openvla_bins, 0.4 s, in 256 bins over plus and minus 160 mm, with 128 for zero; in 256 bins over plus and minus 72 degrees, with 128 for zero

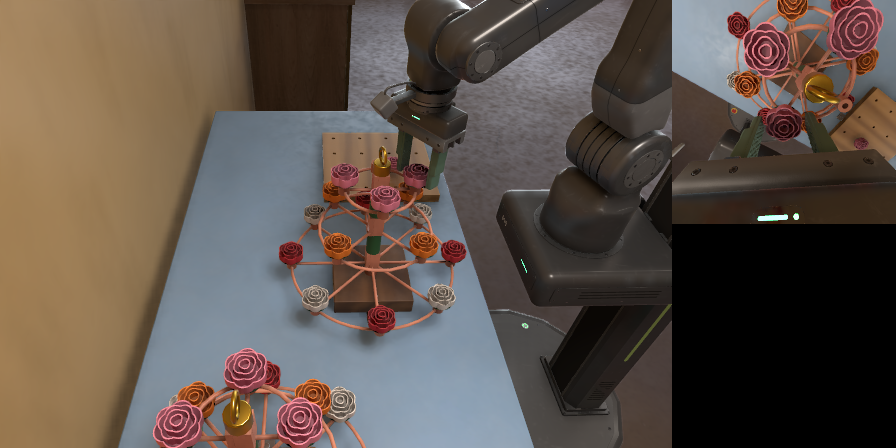R 130 -84 764, -2 73 68, -65 -53 55, 52. Base. Camera 727, 2 -73 -68

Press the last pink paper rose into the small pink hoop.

148 108 152 128 128 128 121 128 128 128
